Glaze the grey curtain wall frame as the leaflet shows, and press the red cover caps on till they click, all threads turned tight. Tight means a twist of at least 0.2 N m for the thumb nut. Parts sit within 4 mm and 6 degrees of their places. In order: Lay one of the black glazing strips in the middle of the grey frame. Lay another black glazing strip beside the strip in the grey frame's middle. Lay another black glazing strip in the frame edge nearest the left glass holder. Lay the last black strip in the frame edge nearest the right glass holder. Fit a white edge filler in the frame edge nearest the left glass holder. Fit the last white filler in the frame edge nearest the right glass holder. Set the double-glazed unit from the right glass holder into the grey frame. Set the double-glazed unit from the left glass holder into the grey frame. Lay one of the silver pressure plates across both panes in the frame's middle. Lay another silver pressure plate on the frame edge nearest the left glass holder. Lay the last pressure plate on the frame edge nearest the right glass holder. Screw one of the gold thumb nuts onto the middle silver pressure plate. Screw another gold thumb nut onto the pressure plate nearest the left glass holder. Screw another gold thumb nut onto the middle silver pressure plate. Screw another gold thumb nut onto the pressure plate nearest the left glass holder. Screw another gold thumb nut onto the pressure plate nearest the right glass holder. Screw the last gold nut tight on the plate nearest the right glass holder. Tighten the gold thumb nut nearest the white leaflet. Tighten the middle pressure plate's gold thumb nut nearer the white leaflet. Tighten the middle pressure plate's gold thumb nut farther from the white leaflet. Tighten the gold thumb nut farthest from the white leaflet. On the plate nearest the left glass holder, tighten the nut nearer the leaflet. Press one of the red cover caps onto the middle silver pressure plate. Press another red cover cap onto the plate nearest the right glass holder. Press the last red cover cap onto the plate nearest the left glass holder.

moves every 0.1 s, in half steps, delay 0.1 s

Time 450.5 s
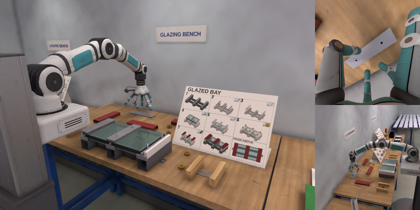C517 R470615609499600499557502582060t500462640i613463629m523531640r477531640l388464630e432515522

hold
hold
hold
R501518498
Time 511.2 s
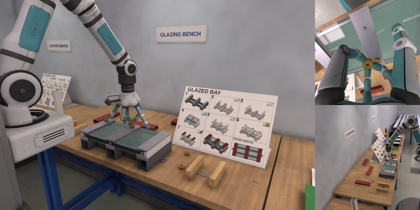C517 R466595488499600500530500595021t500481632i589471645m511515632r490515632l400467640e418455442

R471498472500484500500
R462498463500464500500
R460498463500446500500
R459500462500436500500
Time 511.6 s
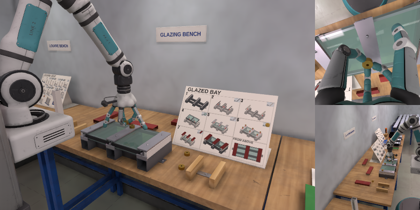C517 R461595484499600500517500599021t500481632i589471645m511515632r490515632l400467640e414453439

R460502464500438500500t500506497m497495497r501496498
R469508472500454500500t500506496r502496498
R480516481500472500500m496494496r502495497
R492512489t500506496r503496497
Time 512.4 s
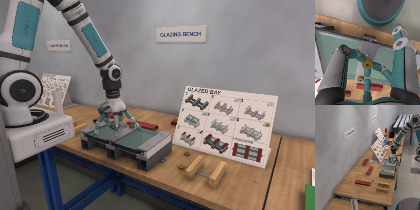C517 R452597475500600500470500595021t500481632i589471645m511515632r489514632l400467640e410451436

R501504498
R501508498
R501508498
R501508498
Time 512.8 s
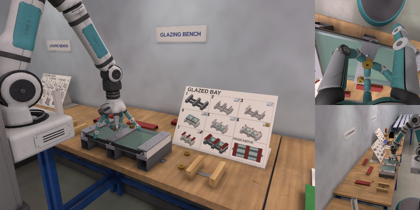C517 R452599476500600500470500595021t500481632i589471645m511515632r489514632l400467640e411452436

R501510498
R501510498
R500508500
R498508499
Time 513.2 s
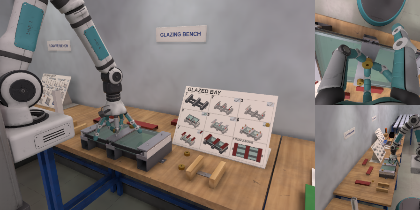C517 R452601476500600499470500595021t500481632i589471645m511515632r489514632l400467640e412452438

R499510497
R499510497
R501508498
R501508498
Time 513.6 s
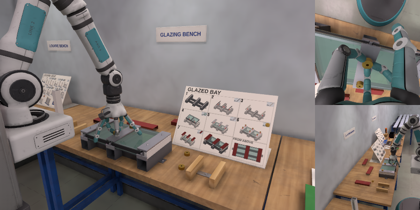C517 R452603476500600499470501595021t500481632i589471645m511515632r489514632l400467640e414453440

R499508497
R499508497
hold
Rt500505497m499495498
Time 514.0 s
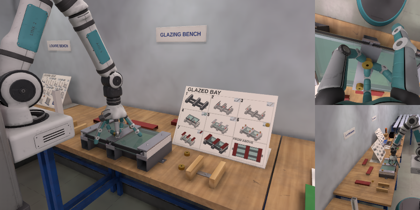C517 R452605476500600500470500595020t500481632i589471645m511515632r489514632l400467640e415454441

R499498497t500506496m498495497r503497498
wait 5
R498500499503500499500t500504498m499497498r502498498
Rt500501500m500499500r500499500
R499498502t500499500m500501500r500501500
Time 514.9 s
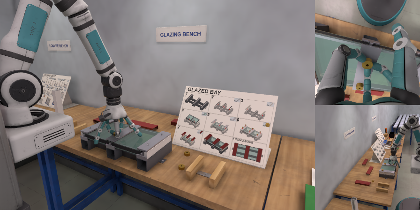C517 R452605476500600500470500595021t500481632i589471645m511515632r489514632l400467640e415454441

R500498504m501501500r500501500
R502500505t500499500r499501500
R503500508t500500499m501501500r499501500
R496500512t500497499m502503500r497503500
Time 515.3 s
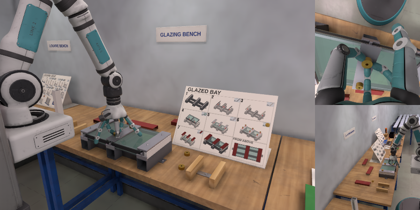C517 R452605476500600500470500595024t500478633i589471645m512516632r489515632l400467640e415454441

R486500515m502503500r498503500
R462500523t500500498
R442500532
R459500551t500507497
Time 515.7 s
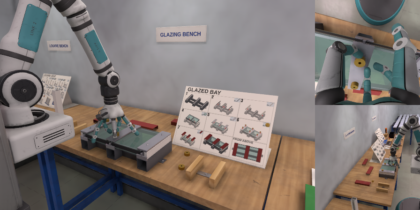C517 R446605479500600500470500595034t500470634i589471645m513519632r486518632l400467640e414454442

R497500556t500506497i502500499l499500499
R547500536t500502500i512496493r499501500l494498495
R578498505t500500501i513496492l494498496
R579500466t500493505i513496492
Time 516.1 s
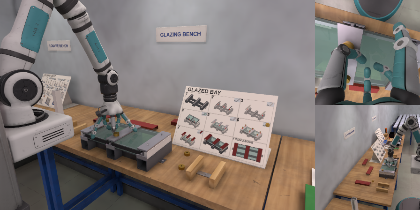C517 R448604490501600500471500596026t500483627i595469643m514519632r486518632l400468640e414455447

R544504430t500492505i508497494r500501500
R493498443t500497502i507498494m501501500l493498494
R453496472i507498494l493498494
R434500503i507498494
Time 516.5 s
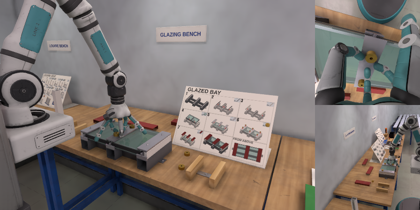C517 R454605479500600501470499596032t500475633i605466635m514519632r486519632l393465634e417455443

R429502523t500503498i504499497l496499497
R456500549t500508497i503499498l498499498
R496500558t500506497
R546500538t500502499
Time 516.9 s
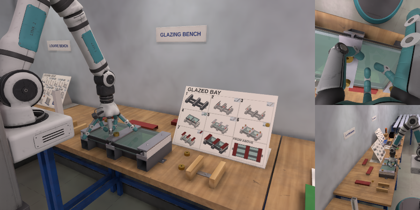C517 R443605486501600500470500595033t500475632i612464630m515520632r486519632l388464630e412454444

R578500505t500500501i500500499l498499498
R578500465t500494504
R545504431t500492505i501500499
R494498444l499500499
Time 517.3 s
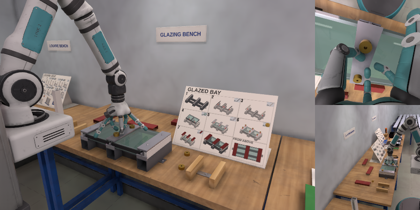C517 R456605484500600500470500596032t500477632i611464630m515520632r486519632l388463630e418456446

R453498472t500499500
R432500502
R429500523t500504498
R456502549t500508497l498499498
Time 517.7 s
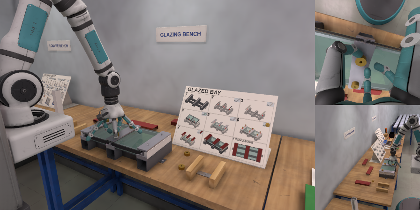C517 R447605479500600500470500595037t500469635i613464629m515520632r486519632l389464631e414454442

R496500558t500506497
R546500538t500501499
R578500505l499500499
R578500465t500494504
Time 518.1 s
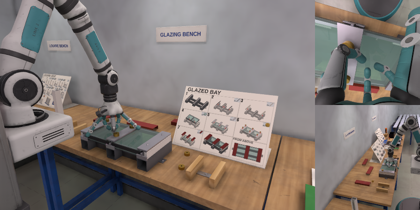C517 R448605490501600500471500596028t500482628i613464629m515520632r486519632l387463629e414455447

R545504431t500492505
R494498444
R453496472t500499500l498499498
R432498502t500501500
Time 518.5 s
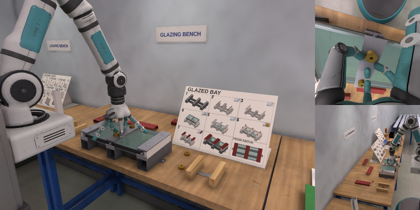C517 R454605479500600501470499595033t500474633i613464629m515520632r486519632l389464631e417455443

R430502524
R457502550t500509497l499500499
R496502558t500507497
R544500537t500501499
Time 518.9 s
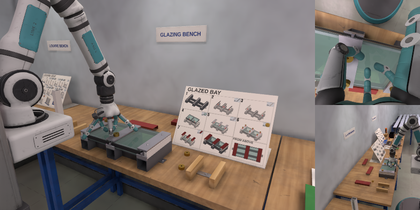C517 R443605486501600500470500595032t500476633i613464629m515520632r486519632l387463629e412454444

R578498505
R578500465t500493504
R545504433t500492505
R494498444t500497502
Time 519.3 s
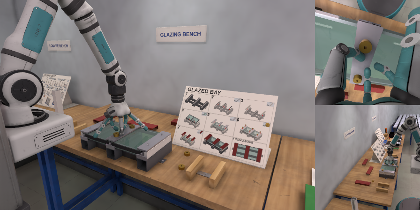C517 R456606485500600500470500596032t500477632i613464629m515520632r486519632l387463629e418456446

R455496473
R432500502
R429502523t500504498
R454504549500500500500t500509497
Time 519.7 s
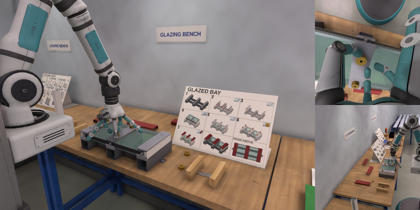C517 R447605479500600500470500595037t500469635i613464629m515520632r486519632l387463629e414454442

R495502560t500508497
R546500538t500502499
R578498505t500499500
R576498464
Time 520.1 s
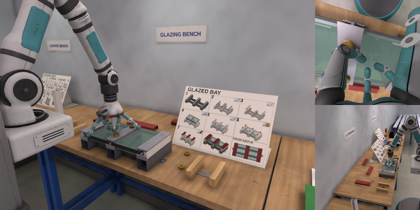C517 R448605490501600500470500596028t500482629i613464629m515520632r486519632l387463629e414456447

R543502432t500492504
R493498443t500497502
R456498472t500500501
R434500503t500501500
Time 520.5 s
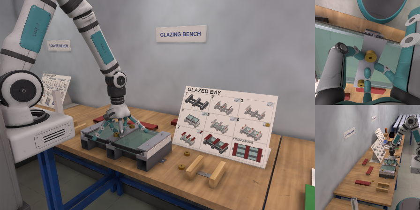C517 R454605479500600501470499595034t500474633i613464629m515520632r486519632l387463629e417455443

R428500520
R449502522t500509497
R480502513t500508497
Rt500502499
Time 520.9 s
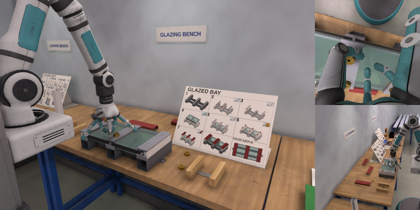C517 R442605482501600500470500595033t500475633i613464629m515520632r486519632l387463629e412454443

Rt500499500
hold
hold
R504500524
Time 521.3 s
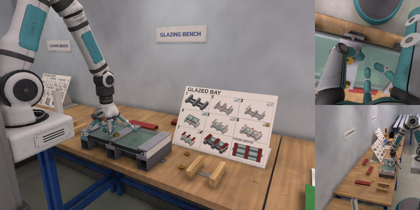C517 R443605482500600500470500595033t500476632i613464629m515520632r486519632l387463629e412454443

R515500547
R547498536
R577498507
R579500466
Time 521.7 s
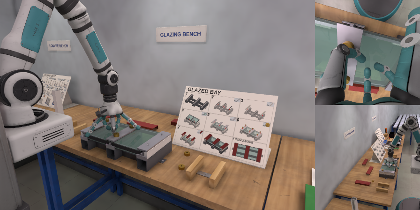C517 R448605490501600500471500596029t500481629i613464629m515520632r486519632l387463629e414455447

R547504432t500493504
R494498444t500498502
R453496472
R432498502t500501500
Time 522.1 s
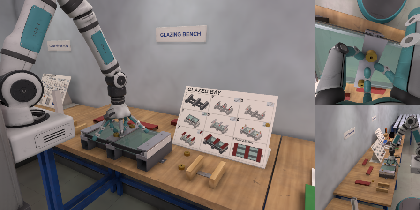C517 R454605479500600501470499595033t500474633i613464629m515520632r486519632l387463629e418455443

R426502524
R451504549t500509496
R486504560t500508496
R506500538t500502499
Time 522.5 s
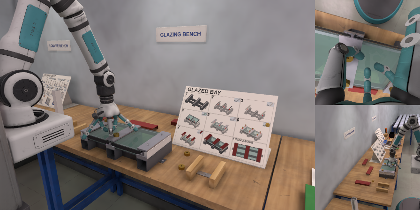C517 R443605486501600500470500595033t500475633i613464629m515520632r486519632l387463629e412454444

R505498512
R501498498t500499501
Rt500499501
hold
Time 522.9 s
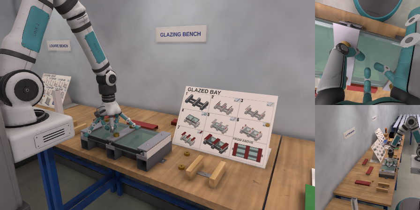C517 R444605489500600500470500595032t500476632i613464629m515520632r486519632l387463629e413455447

hold
R500474500t500497500m501502500r498502500
R496454509500494500500
R480460546500472500500
R463480584500446500500
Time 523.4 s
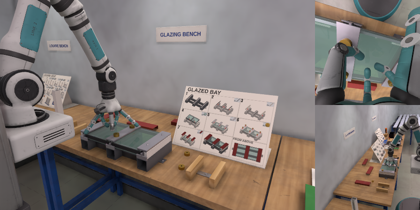C517 R443601490500600500468500595035t500474633i613464629m515521632r485521632l387463629e410453444

R456492608500424500500
R454496607502412501500
R457498601501406503500
R460498594502404501500
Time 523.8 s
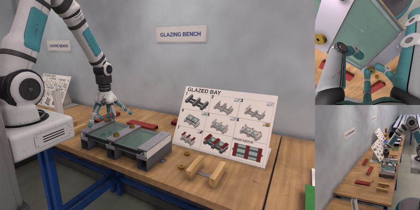C517 R434598511500600500426500567037t500473633i613464629m516522632r484521632l387463629e407456452

R462498591502404501500
R462500586502404501500
R462504586502404501500
R464510587502404501500
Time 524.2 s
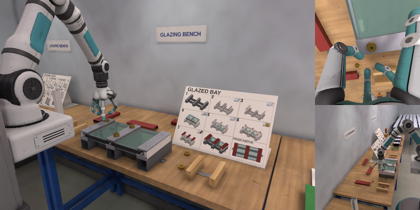C517 R426598531500600500400500502037t500473633i613464629m516522632r484521632l387463629e405462464

R463522589502404501500
R463536589502404501500
R466560577500410500500
R473576563502420501500
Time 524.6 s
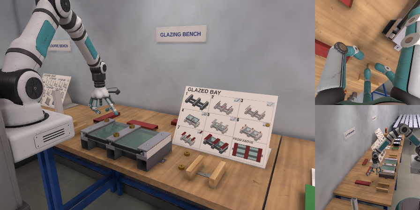C517 R418603551499600499423499436037t500473633i613464629m516522632r484521632l387463629e403471477

R484576537502440501500
R495560515502462501500
R499532502502482501500
R500510496
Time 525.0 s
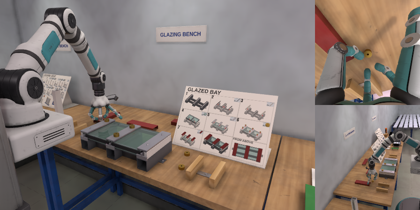C517 R414618560499600498460498408037t500473633i613464629m516522632r484521632l387463629e402484489

hold
hold
hold
hold
R502496496
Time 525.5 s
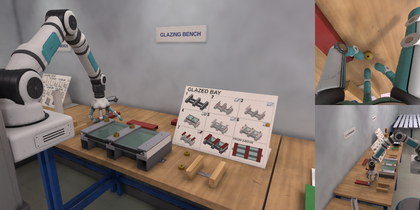C517 R413620560499600499462499408037t500473633i613464629m516522632r484521632l387463629e403485489

hold
hold
hold
R502516496
R502532496503500499500
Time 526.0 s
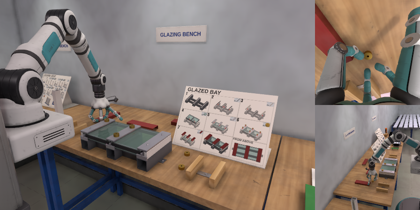C517 R414620560499600499462499408037t500473633i613464629m516522632r484521632l387463629e403485489

R502538496
R501532498
R501518498500500500500
hold
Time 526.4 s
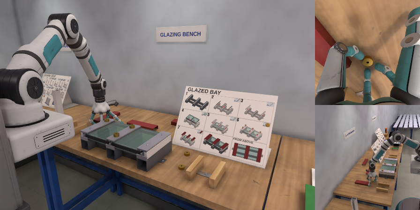C517 R414627560500600500462500408037t500473633i613464629m516522632r484521632l387463629e403489492

R501498498
hold
Rt500503500m499499500r501499500
Rt500506500m498496500r503497500
R501500498
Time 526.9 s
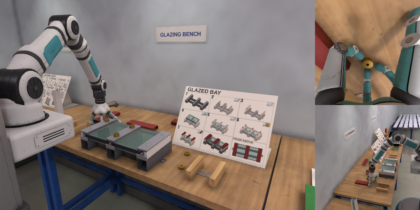C517 R414628560500600500462500408037t500474633i613464629m516522632r484521632l387463629e403490492

Rt500505500m497496500r503496500
Rt500504500m497496500r503496500
Rt500504500r503496500
Rt500504500m497496500r503496500
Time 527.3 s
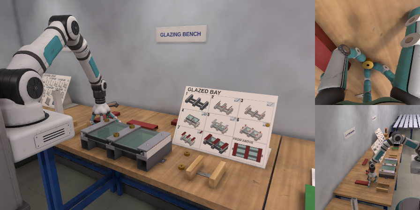C517 R414628560500600500462500408026t500480633i613464629m513517632r487517632l387463629e403490492

Rt500499500m500501500r503496500
Rt500501499m499499499r501499499l501500501
Rt500504497i496501503m498497497r502498497l504501503
Rt500507495i494502505m497495496r502497496l506502505
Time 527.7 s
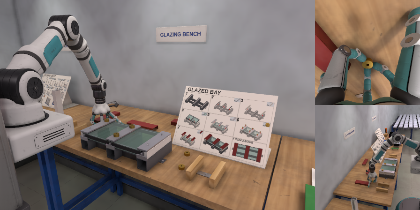C517 R414628560500600500462500408022t500481633i613464629m512516633r489515633l387463629e403490492

R499494497t500505497i494502505m497496498r502497498l506502505
R499472497i494502505l506502505
R501446498500506500500i494502505l506502505
R502414496500530500500i494502505m498496497l506502505
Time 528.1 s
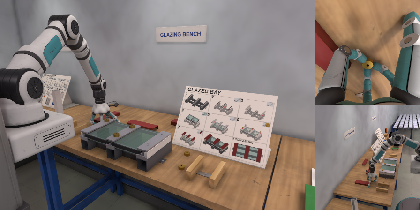C517 R414627560500600500462500408021t500483632i607466634m511516632r489515632l393465634e403489492

R502396492500560500500t500505497i494502504r503496497l506502504
R501394476500580500500i493502504m497495497l506502504
R502408456500590500500t500506496i493502504m497495496r503496496l507502504
R502432436500596500500i493502504l507502504
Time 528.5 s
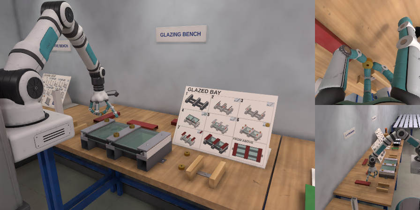C517 R414607558500600500430500428020t500483632i599468640m511515632r489515632l400468640e402476482

R503456421499596502500i493502504l507502504
R502474414497596501500i493502503m497495497r503496497l506502503
R503484412498596499500
R504490411500596500500
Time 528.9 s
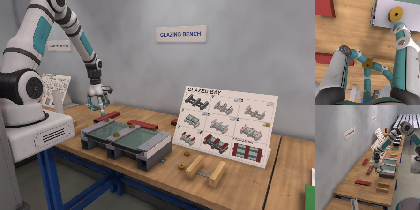C517 R414596543500600501400500491020t500483632i591470644m511515632r489514631l408470644e401464469

R504494411500596500500
R504498406499596502500
R502500401499594502500
R503500394498590499500
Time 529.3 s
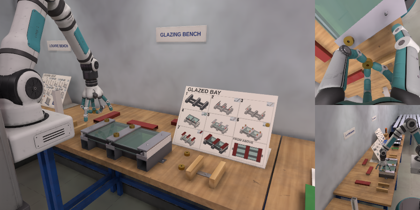C517 R415595524500600501419499558020t500483632i589471645m511515632r489514632l410471645e400457457

R504502393498582499500
R503506408500558500500
R502508432500534500500
R502506465
